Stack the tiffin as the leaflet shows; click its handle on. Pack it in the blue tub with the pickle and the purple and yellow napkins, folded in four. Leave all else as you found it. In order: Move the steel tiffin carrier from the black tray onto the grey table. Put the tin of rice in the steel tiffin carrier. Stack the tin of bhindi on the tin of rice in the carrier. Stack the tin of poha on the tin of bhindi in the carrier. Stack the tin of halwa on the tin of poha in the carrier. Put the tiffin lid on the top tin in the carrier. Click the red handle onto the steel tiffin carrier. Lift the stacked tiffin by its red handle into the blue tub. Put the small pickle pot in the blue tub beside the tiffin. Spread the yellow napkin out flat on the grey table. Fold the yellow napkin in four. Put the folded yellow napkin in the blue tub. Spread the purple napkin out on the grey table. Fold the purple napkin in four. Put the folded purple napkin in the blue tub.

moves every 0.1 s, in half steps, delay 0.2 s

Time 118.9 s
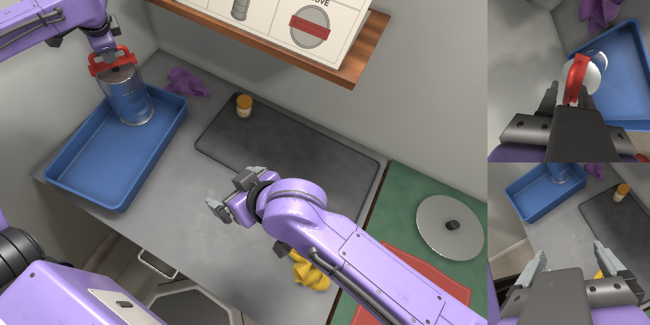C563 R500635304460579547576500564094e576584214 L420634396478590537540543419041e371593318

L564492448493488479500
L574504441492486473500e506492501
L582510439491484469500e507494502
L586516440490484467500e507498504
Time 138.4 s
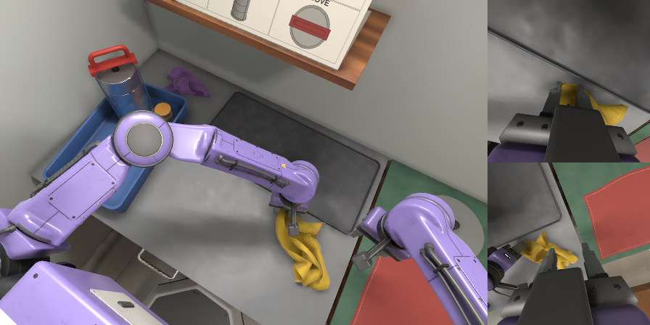C563 R577662282506600507573500432050e578584198 L537699311500600500597500476031e462607315

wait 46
L500500500500500500490
hold
hold
hold
hold
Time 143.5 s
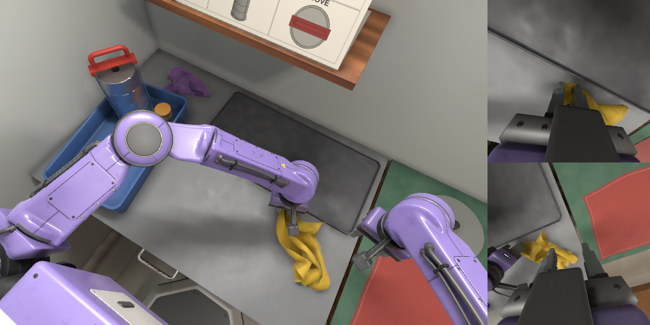C563 R577662282506600507573500432050e578584198 L537699311500600500597500476021e462607315

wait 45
L500502500500500500490
L500502500500500500490
hold
hold
L500500500500500500494
L500500500500500500494
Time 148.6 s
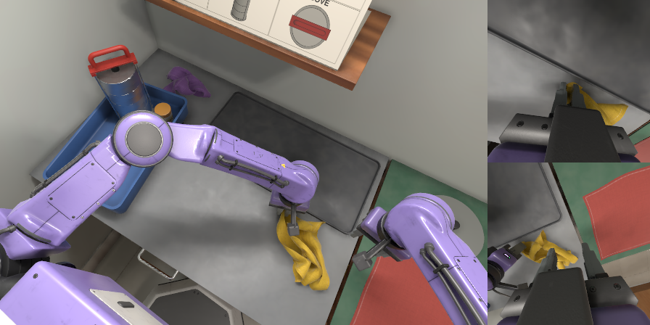C563 R577662282506600507573500432050e578584198 L537699311500600500597500476012e462607315

hold
hold
hold
hold
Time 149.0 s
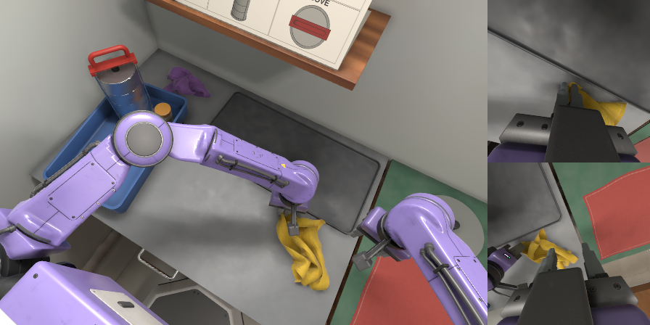C563 R577662282506600507573500432050e578584198 L537699311500600500597500476007e462607315

hold
hold
hold
hold
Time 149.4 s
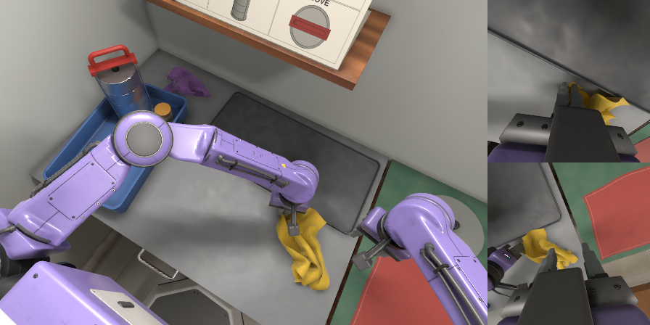C563 R577662282506600507573500432050e578584198 L537699311500600500597500476007e462607315

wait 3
L498496500
L494490501
L491480504
L487470505
